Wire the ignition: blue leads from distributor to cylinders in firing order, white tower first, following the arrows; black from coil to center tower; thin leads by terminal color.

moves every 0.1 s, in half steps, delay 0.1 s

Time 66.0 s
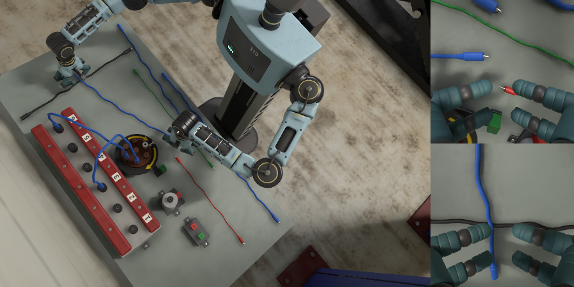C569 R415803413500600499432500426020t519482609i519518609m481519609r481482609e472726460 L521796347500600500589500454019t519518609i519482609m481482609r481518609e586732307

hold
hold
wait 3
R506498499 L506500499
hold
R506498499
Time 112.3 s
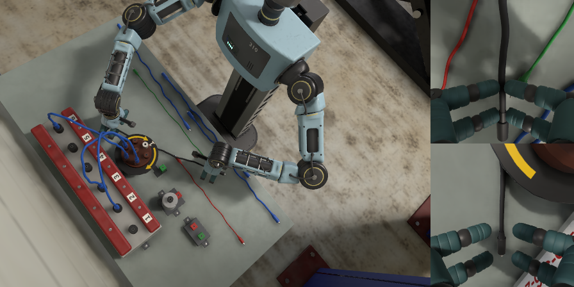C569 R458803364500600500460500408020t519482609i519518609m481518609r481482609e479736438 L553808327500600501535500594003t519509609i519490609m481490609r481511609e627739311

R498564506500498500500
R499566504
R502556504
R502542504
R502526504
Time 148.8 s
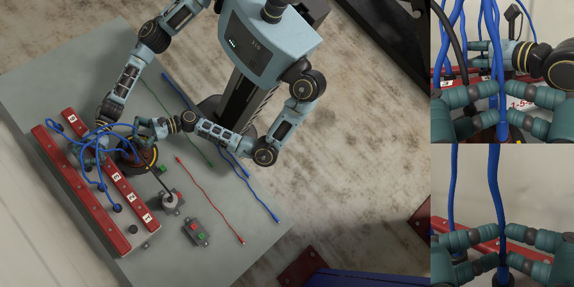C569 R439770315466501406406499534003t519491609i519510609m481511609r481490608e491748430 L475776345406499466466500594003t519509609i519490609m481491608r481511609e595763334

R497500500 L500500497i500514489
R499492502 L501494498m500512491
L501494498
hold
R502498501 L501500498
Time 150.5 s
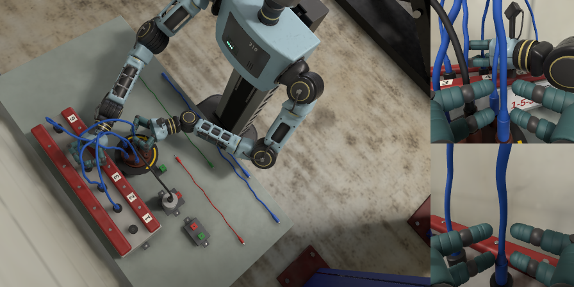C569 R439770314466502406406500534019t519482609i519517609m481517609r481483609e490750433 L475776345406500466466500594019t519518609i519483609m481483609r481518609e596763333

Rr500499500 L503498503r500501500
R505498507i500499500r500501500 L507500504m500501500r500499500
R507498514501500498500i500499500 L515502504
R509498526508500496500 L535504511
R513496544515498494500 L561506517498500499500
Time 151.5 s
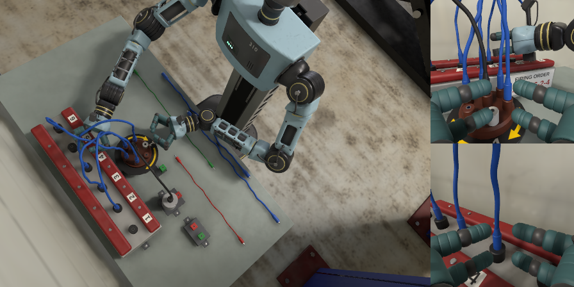C569 R441769328469520407405500532020t519482609i519518609m481518609r481482609e486753449 L494778349406500467467501594020t519518609i519482609m481482609r481518609e609763330

R515494588539484488500 L620506415478516495500
R521498588539484488500 L612508403472522490500
R528504588539482488500 L606512401470528483500
R535508586539482491500 L598514407468530476500
R542512587539480491500 L591516419470530470500
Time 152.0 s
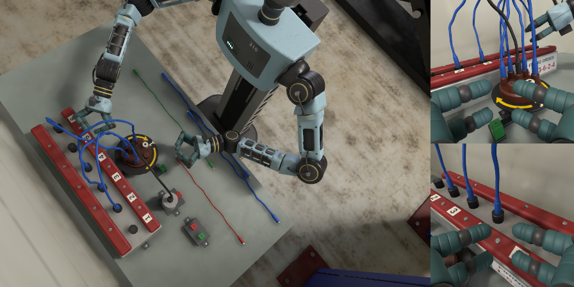C569 R445769345480545413403500523020t519482609i519518609m481518609r481482609e476740465 L516779333402502480480518596020t519518609i519482609m481482609r481518609e632747318

R549516585538478492500 L583518434473528464500
R553518586536476494500e492458550 L579520446475526461500
R557522584536476494500e496462546 L577522457478524458500
R560524584537474497500 L575522466481524458500
R566528583537474497500 L573522475483524455500
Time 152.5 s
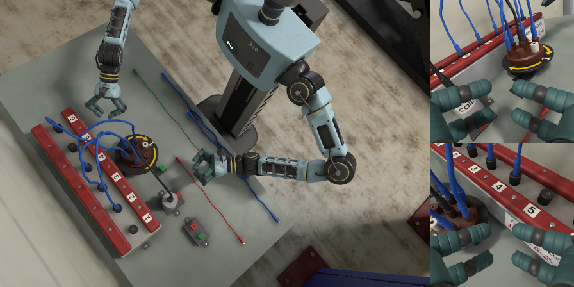C569 R454773361493566425400500508020t519482609i519518609m481518609r481482609e474731476 L532784321403524496505536593020t519518609i519482609m481482609r481518609e645727313

R569528583535474498500 L571524481486522454500
R571530583534472500500 L571524486487520453500
R573532584534472500500 L572524492488520451500
R575534586533472501500 L571524496488518451500
R576534584531472503500 L572524501490518450500
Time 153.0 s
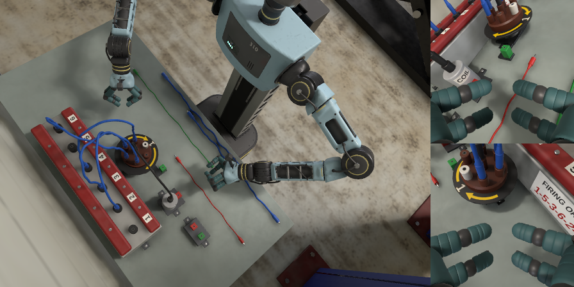C569 R468779378505581442400500491020t519482609i519518609m481518609r481482609e475727485 L546789318415552506530539587020t519518609i519482609m481482609r481518609e652713315

R579536584532470506500 L571522505490518450500
R579536584532470506500 L575520510491516448500
R577538582532470506500 L575518513491516448500
R576536581530470507500 L577518517491514448500
R576538581529470509500 L577516520491516448500
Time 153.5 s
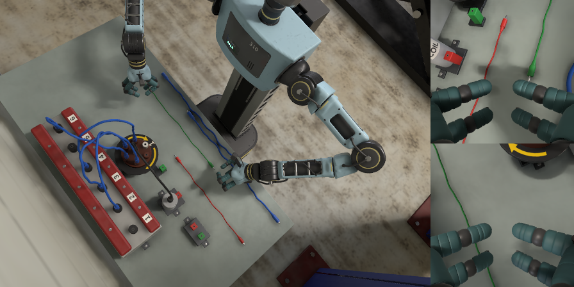C569 R483787394511591461404500471020t519482609i519518609m481518609r481482609e477725491 L561794319438578510552531580020t519518609i519482609m481482609r481518609e656705317

R574538580528470510500e505496509 L576516524493516450500
R572538579529470512500 L575514526491516448500e498488499
R571536577528470513500 L573514527491516448500
R569538573528470513500 L569514529490518450500
R566538571525470513500 L565516531487518450500
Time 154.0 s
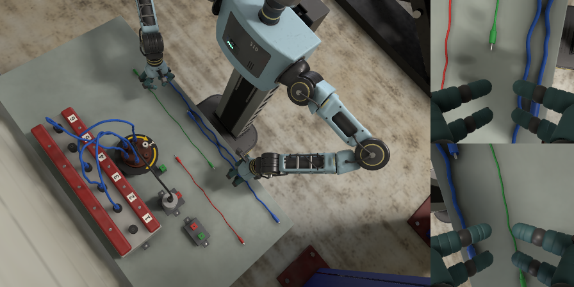C569 R497794410510598481412500453020t519482609i519518609m481518609r481482609e479724493 L576798324469595509568515572020t519518609i519482609m481482609r481518609e656702318

R561540564524472515500 L552520541486516454500
R558540559523472516500 L530526548483512457500
R545534546521476515500 L510524547486508467500
R528522529 L500516534
hold
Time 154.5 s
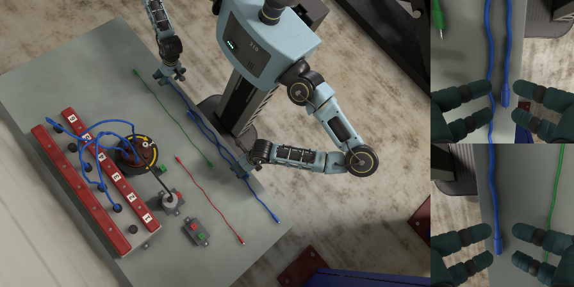C569 R508802421501600498422500437020t519482609i519518609m481518609r481482609e479729492 L585802331497600502576501565020t519518609i519482609m481482609r481518609e653710315

hold
hold
hold
hold
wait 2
R500500500
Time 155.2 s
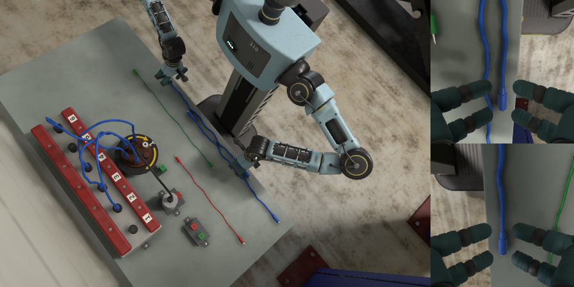C569 R509803422500600500423500436020t519482609i519518609m481518609r481482609e479730490 L585803332500600501576500565020t519518609i519482609m481482609r481518609e651715314

L502500501
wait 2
R500524503500498500500 L502524501t500499499i500502499m500502499r500498499
R499548504 L502548501500502500500t500496497i500507496m500506496r500494496
R499564504 L503562503t500498499i500503499m500503499r500498499
R500566503 L502560501t500495498i500507496m500507496r500493496
R503556503 L503544503t500500501i500501501m500501501r500499501
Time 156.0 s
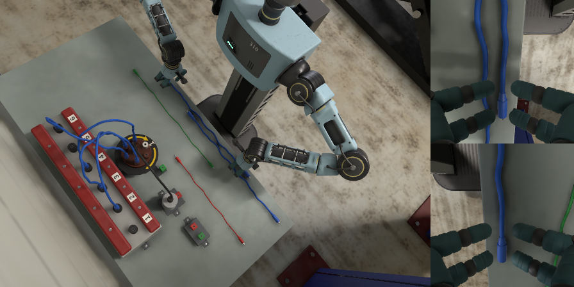C569 R509808422500600500424500435020t519482609i519518609m481518609r481482609e480732490 L585808332500600501577499564014t519515607i519486607m481486607r481515607e650718314

R503542503 L505526504t500496498i500506497m500506497r500494497
R502526501 L506512508t500502502i500496503m500496503r500503503
L512504510
L514502512i500495503
Ri500501501 L511500509
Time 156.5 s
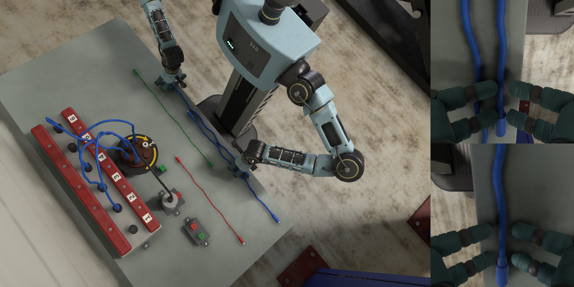C569 R509816422500600500424500435019t519482609i519517609m481518609r481482609e481735489 L586814333500600501577500564012t519515608i519487608m481487607r481513607e649721314

Rm500500501 L503500505
L497500500m500499501
Rr500499501 L494504498
Rt500499501 L493508496
Ri500502501 L495512496m500500501
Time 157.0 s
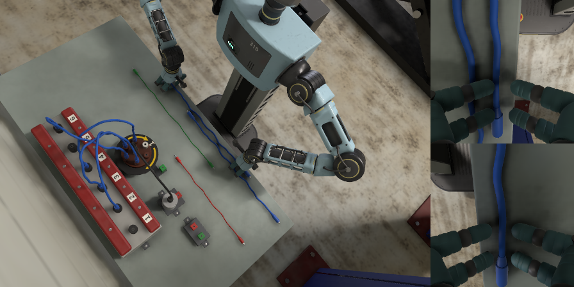C569 R509816422500600500424500435019t519482608i519517608m481518608r481482608e481735489 L586814334500600501577500564015t519516609i519484609m481484609r481515609e649721314

L498514499
Rm500501502 L500510500
Ri500502502
Rt500499502r500499502
hold
Ri500502502 Lr500501501
hold
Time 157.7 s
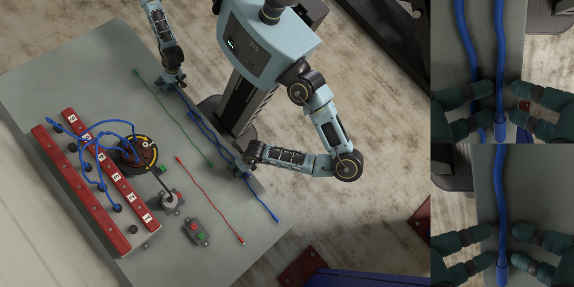C569 R509816422500600500424500435019t518482609i519518609m481518609r481482609e481735489 L586816333500600500577500564015t519516609i519484608m481484608r481515608e649722314

Rt500504501i500496501m500496501r500504501 Lt500496501i500504501m500504501r500496501
R500508503t500505500m500495500r500505500 L500508503
Rt500505500i500495500 Lt500496501i500504501m500504501r500496501
R499506502t500505500i500495500m500495500r500505500 L500506500t500496501i500504501m500504501r500496501
R499504502t500505500i500495500m500496500r500504500 L500504500t500496501i500504501m500499501r500501501
Rt500504501i500496501m500496501r500504501 Lt500495501i500504501
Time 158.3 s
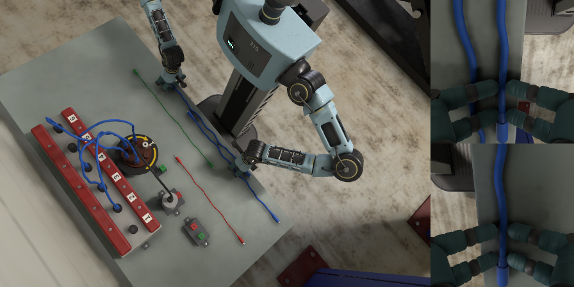C569 R509816423500600500424500435009t518488608i519513608m481513608r481488608e481735489 L586816333500600501577500564006t519511609i519489609m481488608r481512609e649723314

Rt500504501i500496501m500501501r500499501 Lt500497500i500503500
Rt500501500i500498500 Lt500497497i500505496m500506496r500494496
R500504500t500503497i500494496m500494496r500506496 L500506500498500499500t500493494i500511492m500512492r500488492
Rt500507494i500489492m500488492r500511492 Lt500491492i500515488m500515489r500485489
R500502500t500510493i500486489m500485489r500515489
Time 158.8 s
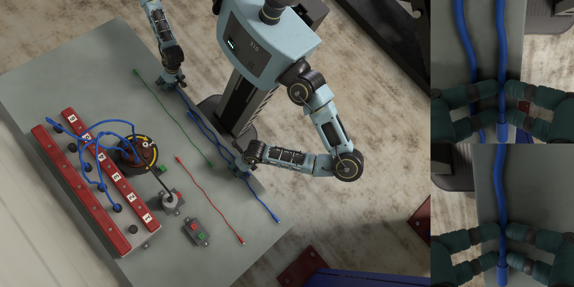C569 R509816423500600500424500435004t518491609i519511609m481512609r481488609e481735489 L586816333500600501577500564003t519509609i519489609m481489608r481511608e649722314

R500494503 L502496501i500514490m500513491
R500486503 L502488501
R499474502t500508495i500488492m500488492r500511492e493484502 L502474501
R502464501t500505497i500492495m500492495r500507495 L502464501t500494496i500510493m500509494r500490494
R502458501t500504497i500494496m500494496r500506496 L502456501t500496498i500507497m500505497r500494497
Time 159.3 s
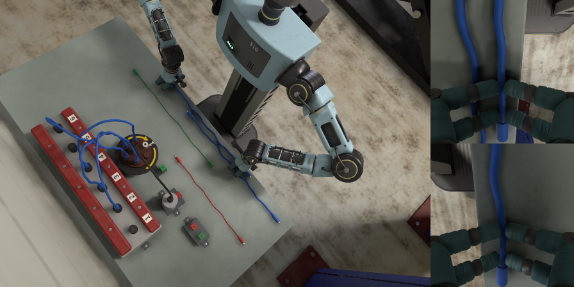C569 R509814423500600500424500435003t518491609i519510609m481510608r481490608e480735489 L586815333500600500577500564003t519509608i519490608m481490608r481510608e649722314

R502456501r500506496 L502456501i500507496
R502466501 L502468501
L502482501
L502492501
hold
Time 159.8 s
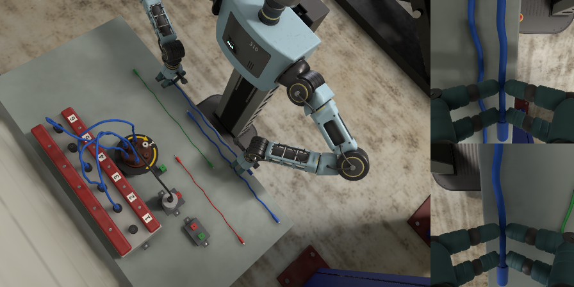C569 R509807423500600500424500435004t518491609i519511609m481511609r481490609e479732490 L586808333500600500577500564004t519509609i519490609m481490609r481511609e651717314

hold
R500500503
R499498502 L499498502
R491486495495500496500 L491488498503496503500
R480468483489504491500 L481476492506492508500
R462444468479508485500 L463456485513486513500
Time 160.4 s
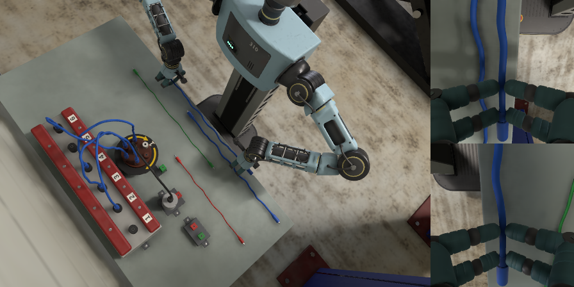C569 R508806422501600499424500435004t518491609i519511609m481511609r481490609e479731490 L585806333500600501576500565004t519509609i519490609m481490609r481511609e651717314

R443422455471512478500 L450440479519480518500
R433410446466516475500 L435428475522476521500
R427408441462516474500t500505497i500492495m500492495r500508495 L430424475522474524500
R426412439461518472500t500506496i500490494m500491494r500509494 L424424476522472526500
R429416438459518474500t500507495i500489493m500489493r500510493 L421426476521472528500t500495496i500508495m500507495r500492495
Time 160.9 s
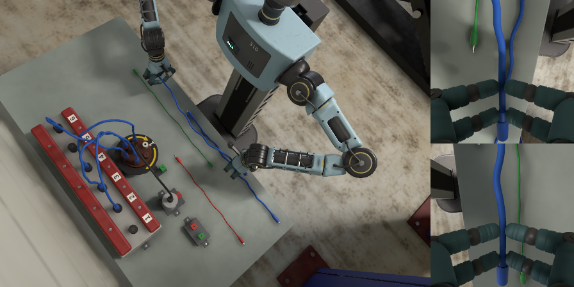C569 R497791412515597480419500442004t518491609i519511609m481511609r481490609e480722497 L574795329487598512567500575004t519509609i519490609m481490609r481511609e651712314

R429422438458520475500t500508494i500488491m500488491r500511491 L417428478521472528500t500494495i500510493m500509493r500491493
R429428438458520475500t500509493i500487490m500487490r500512490 L416430479518472528500t500493494i500511492m500510492r500489492
R429434438457520477500i500486489r500513490 L410434483518472528500t500492494i500512491m500511491r500488491
R428440440455520478500 L406436484517472530500t500491493i500513490m500512491r500487490
R431446440457522480500 L402440489516472531500i500514489m500513490
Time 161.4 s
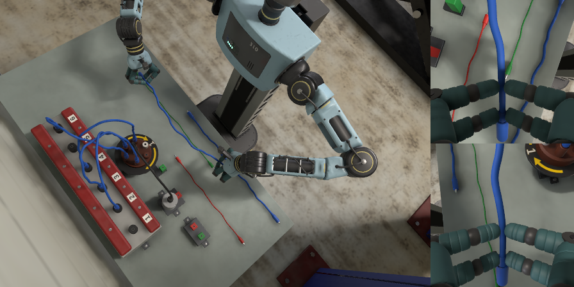C569 R484777399526584452412501453003t518491609i519510609m481510609r481490608e481717500 L557781325466592520551500586003t519509609i519490609m481490608r481510609e650711313

R431452440456524481500 L398444491514472530500
R431458440457524483500 L394450495513472531500
R429464438456524484500 L389454499511472530500
R430468437456526487500e490518478 L387460502510472532500
R430472437456528487500 L386464506510472532500
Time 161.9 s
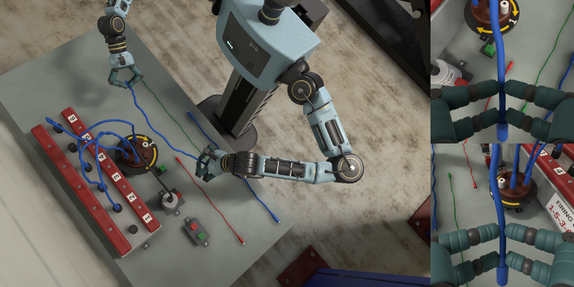C569 R470767386527563427406501466003t518491609i519510609m481510609r481490608e480719498 L536770323445581520534500594003t519509609i519490609m481490608r481510609e643719310

R432474435456528490500 L391468508509472533500
R433476434458530491500 L400472510507472535500
R436478433458532494500 L409476513505470535500
R437480432460534495500 L419480513505470535500e456548505
R438482430461536496500i500487489 L426484514502472535500
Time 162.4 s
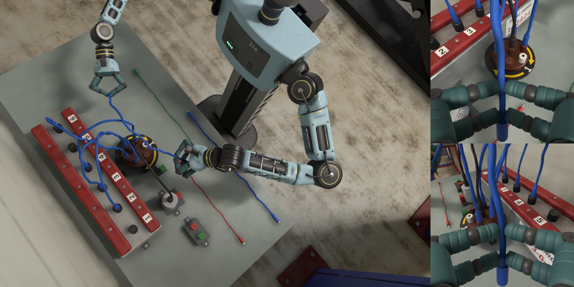C569 R455762373514537408401500485003t518491609i519510609m481510609r481490608e478725493 L514765324426566512516500599003t519509609i519490609m481490608r481510609e632731309

R440486432464538499500 L433486515502472535500
R443488431466540500500 L442488517499472536500
R445490431469544503500 L449490517499472536500
R450490429473546504500 L456492518498474537500
R454492430478548505500 L462494518498474537500
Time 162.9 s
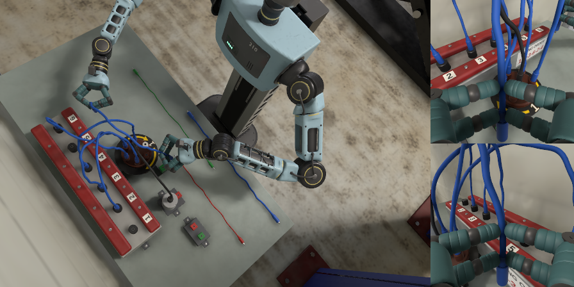C569 R442758359490515402401500510003t518491609i519510609m481510609r481490608e479737484 L501762326412548498497500600003t519509609i519490609m481490608r481510609e625742312

R458494431482548506500 L466498519495474537500
R463496432486550504500 L471500520495474537500
R464498434491552505500 L472504521492474538500
R466498435493552505500 L473508519491474536500
R466504435496552505500 L471516520491474536500e476586631
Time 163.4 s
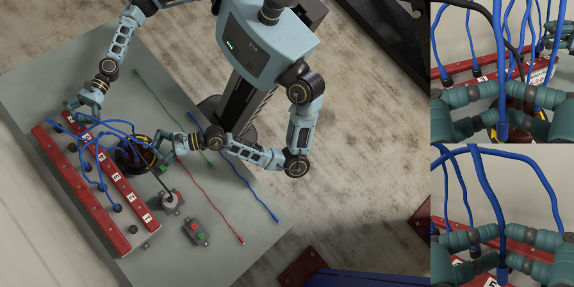C569 R432758346458504409409500542003t518491608i519510609m481510609r481490608e480746470 L494761329405525482481500598003t519509609i519490609m481490608r481510609e621759325

R467508436497550503500 L469524518489476535500e471578645
R469516438499546502500 L469536516490480531500e467562642
R472522443502540501500 L471544513491484524500
R482520459502528501500 L481538510
hold
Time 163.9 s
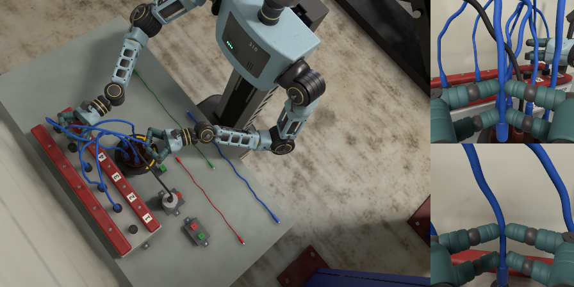C569 R424761335432503427427500568003t518491608i519510609m481510609r481490608e483749450 L487766331406503467467500595003t519509609i519490609m481490608r481510609e616773351

R501502490 Lt500492494i500512491m500511492r500488491
Rt500507495i500490493m500490493r500509493 Lt500495497i500508495m500507496r500492495
Rt500504497i500494496m500494496r500506496 Lt500496497i500507496m500505496r500494496
hold
Rr500506496
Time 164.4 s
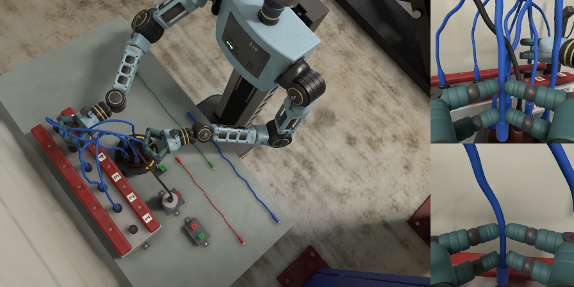C569 R423762333429503430430499571003t518491609i519510609m481511609r481490609e485750444 L486768332406502466466500594003t519509609i519490609m481490609r481511609e614775358

Lm500506496
R504496501 L502498501
R506496499
hold
hold
hold
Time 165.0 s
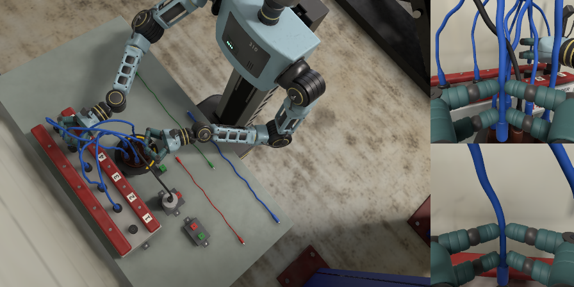C569 R423762332429503430430499571003t518491609i519510609m481511609r481490609e485750444 L486768332406502466466500594003t519509609i519490609m481490608r481511609e614775358

hold
R503510503 L501510498
R500520503498500499500 L501522498
R500526503 L503528500
R500526503 L502528501
R502522501 L502524501
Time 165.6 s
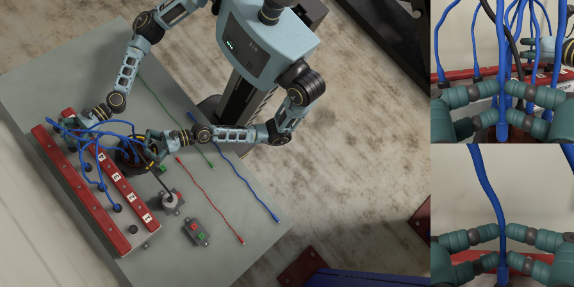C569 R423765333429502430430500571003t518491609i519510609m481511609r481490609e486750443 L486771332406501466466500594003t519509609i519490609m481490608r481511609e614775360

R502522501 L502522501
R503522500 L502522501
R503526500 L500524500
R498530499t500506497i500492495m500492494r500507495 L500528497t500494496i500508494m500507495r500492494
R497536497t500506496i500491494m500490493r500509494 L498530496i500510493m500509494r500491493
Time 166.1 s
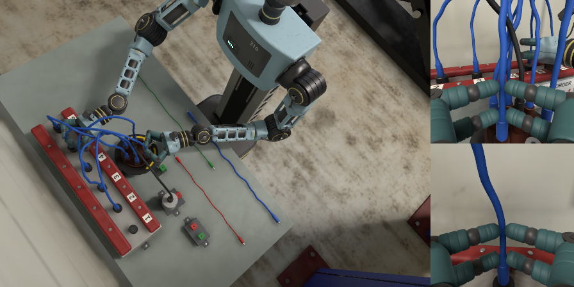C569 R424768333429502430430500571003t518491609i519510609m481511609r481490609e488751442 L487774332406501466466500594003t519509609i519490609m481490608r481511609e613776364

R493540496t500507495i500490492m500489492r500510493 L495534493t500493495i500511492m500510493r500489492
R493544496t500508494i500488491m500488491r500511492 L495538493501500498500t500492494i500512491m500511492r500488491
Rt500509494i500487490m500486490r500512491 Lt500491493i500513490m500512491r500487490
R493532496t500509493i500487489m500486489r500513490 L492528494i500514489m500513490r500487489
R495520496 L495518493
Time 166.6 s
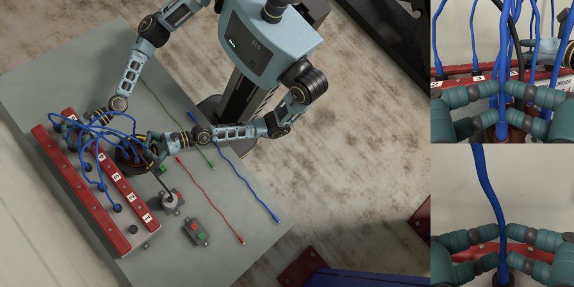C569 R424770333429502430430500571003t518491609i519510609m481511609r481491608e489752439 L487776332406500466466500594003t519509609i519490609m481490608r481510609e612776366

R497510497 L497510495r500487489
R498500499r500512490 L497502495
R500494500 L498496496
R500492500500500500500 L500494497e505500497
R500494500 L500496500e503500503
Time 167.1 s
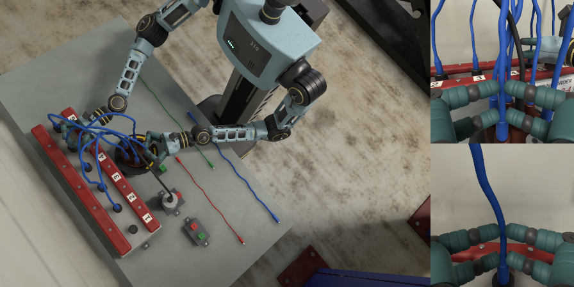C569 R423769333429503430430500571003t518491608i519510609m481511609r481491608e489752441 L486776332406502466466500594003t519509609i519490609m481490608r481510609e613776364

R500500500 L501502498e498500509
R500504500 L501506498e496500515
L501508498e494498513
Le497500510
R500504500
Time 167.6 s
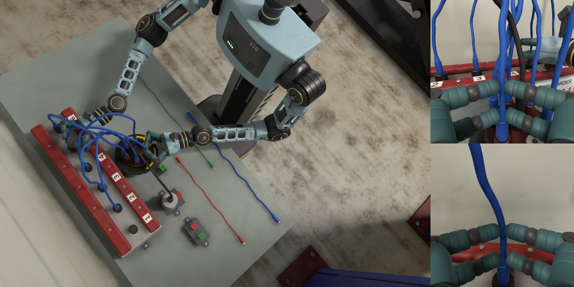C569 R423769333429503430430500571003t518491608i519510609m481511609r481491608e489752441 L486776332406501466466500594003t519509609i519490609m481490608r481510609e613776364

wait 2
Rt500507494i500488491m500488490r500510492 Lt500492494i500512491m500511492r500488491
Rt500501497i500496495m500495495r500503496 Lt500499497i500505495m500503496r500496495
Rt500494500i500505499m500504499r500494500 Lt500506499i500495499m500495500r500504499
Rt500491501i500508501m500507500r500491501 Lt500509500i500492500m500492501r500507500
Rt500491502i500509502m500508501r500491502 Lt500509501i500491501m500491502r500508501
